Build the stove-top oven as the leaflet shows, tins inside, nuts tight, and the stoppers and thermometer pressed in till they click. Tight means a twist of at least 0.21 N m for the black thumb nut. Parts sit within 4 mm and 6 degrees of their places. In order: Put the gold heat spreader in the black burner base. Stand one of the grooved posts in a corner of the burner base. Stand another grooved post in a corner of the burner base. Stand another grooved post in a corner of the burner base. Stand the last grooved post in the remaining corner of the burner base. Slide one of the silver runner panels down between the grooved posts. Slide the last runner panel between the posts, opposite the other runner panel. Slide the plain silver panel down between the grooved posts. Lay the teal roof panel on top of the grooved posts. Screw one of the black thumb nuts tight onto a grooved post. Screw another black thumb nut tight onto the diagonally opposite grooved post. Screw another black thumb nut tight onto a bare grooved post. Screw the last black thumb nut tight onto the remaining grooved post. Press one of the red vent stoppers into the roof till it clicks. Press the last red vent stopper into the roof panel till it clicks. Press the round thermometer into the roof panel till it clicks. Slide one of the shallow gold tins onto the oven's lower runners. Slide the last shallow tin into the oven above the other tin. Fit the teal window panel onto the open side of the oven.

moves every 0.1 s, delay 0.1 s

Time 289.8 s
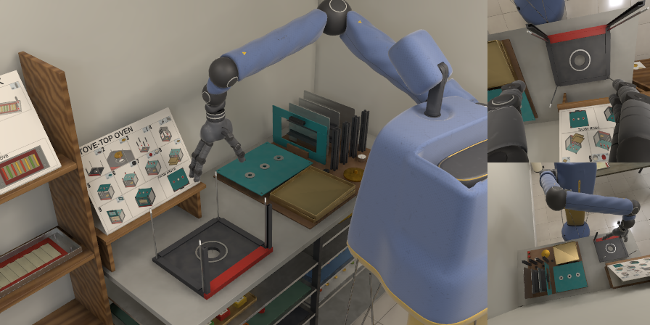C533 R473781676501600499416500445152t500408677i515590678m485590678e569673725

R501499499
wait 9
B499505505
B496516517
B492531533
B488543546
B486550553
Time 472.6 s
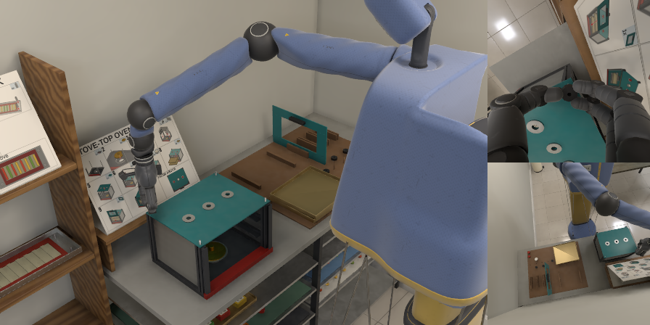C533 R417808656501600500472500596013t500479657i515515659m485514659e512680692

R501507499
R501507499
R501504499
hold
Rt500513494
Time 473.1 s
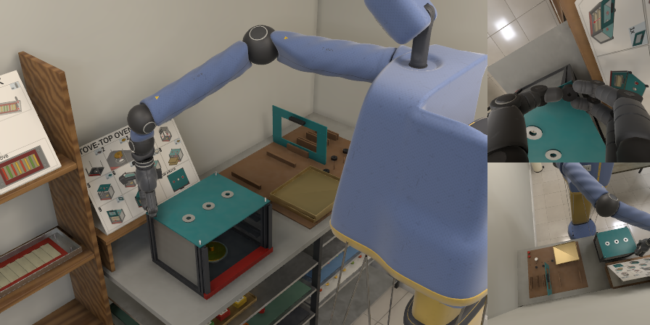C533 R417812656501600500472500596013t500479657i515515659m485514659e511682691

Ri500487492
R501499499500503500500
R501499499500516500500
R501499499500531500500
R500499498500544501500
R500499498500551500500
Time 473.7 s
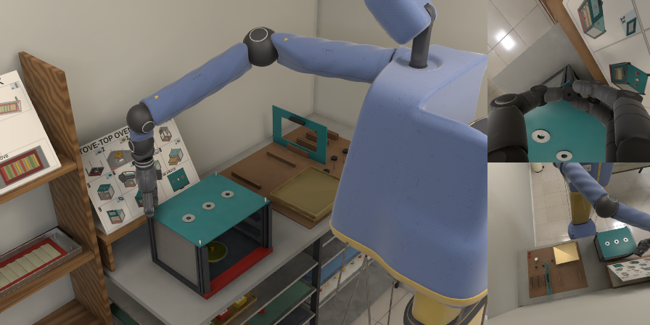C533 R417812656501600500494500600013t500479657i515515659m485514659e512685692

R500499498500554500500
R499499498500554500500
R499499499501554500500
R499499499501554500500
R499499499501553500500
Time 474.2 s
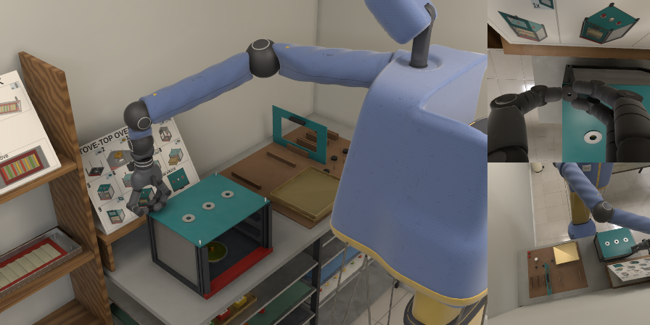C533 R417812656501600499578499563013t500479657i515515659m485514659e513696695

R499499500500553500500
R500499500500553500500
R500499500501553500500
R500499501501552500500
R500499501500550500500
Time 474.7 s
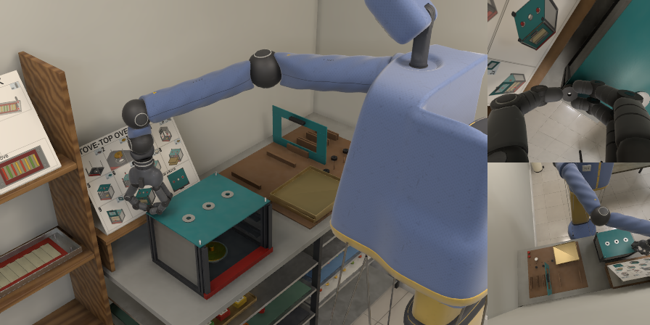C533 R416812656501600499596498472013t500479657i515515659m485514659e514705696

R501499501500549500500e500510498
R501498501500549500500e499505498
R501499501501549500500e500502498
R502499500500549500500e499502499
R502498500500549500500e499501499
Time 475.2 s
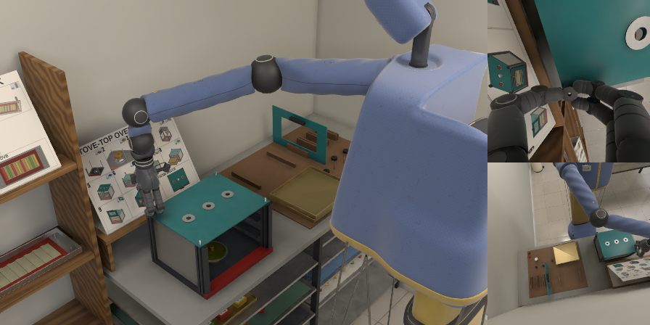C533 R417812656501600498538498408013t500480657i515516659m485515659e515709696

R502498500500549500500e501502500
R503498500500549500500e500501500
R503498500500549500500e499501499
R503498499500549500500e498500498
R503498499500549500500e499502498
